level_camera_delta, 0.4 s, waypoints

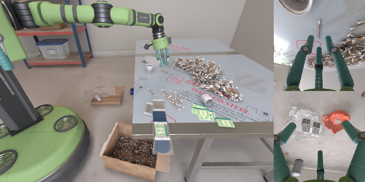R -251 94 162, 0 100 0, 65 0 76, 102. L 150 327 748, 24 96 -17, 13 15 98, 31. Camera 881, -2 57 82, 100 3 0

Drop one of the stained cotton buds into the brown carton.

R500500500 L504540496500500500500
